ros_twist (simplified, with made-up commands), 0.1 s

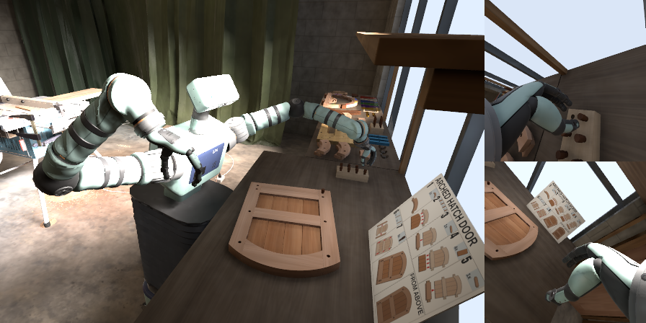R 401 -385 347, 0 0 -100, 96 29 0, 59, tips 12 3 104, 18 75 105, 3 75 105. L 654 534 86, 0 0 -100, -50 -86 0, 26, tips 12 -20 104, 20 -59 106, 5 -59 105. Base. Camera 805 -761 641, -49 76 -43, 83 55 1

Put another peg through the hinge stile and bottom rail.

right_twist: {linear: {x: 0.000, y: 0.000, z: 0.000}, angular: {x: 0.00, y: 0.00, z: 0.00}}
right_gripper: {position: 0.058}
right_thumb: {thumb_x: 0.000, thumb_y: 0.000, thumb_z: 0.000}
right_index: {index_x: 0.000, index_y: 0.000, index_z: 0.000}
right_middle: {middle_x: 0.000, middle_y: 0.000, middle_z: 0.000}
left_twist: {linear: {x: 0.006, y: -0.003, z: -0.035}, angular: {x: 0.00, y: 0.00, z: 0.00}}
left_gripper: {position: 0.026}
left_thumb: {thumb_x: 0.000, thumb_y: 0.000, thumb_z: 0.000}
left_index: {index_x: 0.000, index_y: 0.000, index_z: 0.000}
left_middle: {middle_x: 0.000, middle_y: 0.000, middle_z: 0.000}
cmd_vel: {linear: {x: 0.000, y: 0.000}, angular: {z: 0.00}}
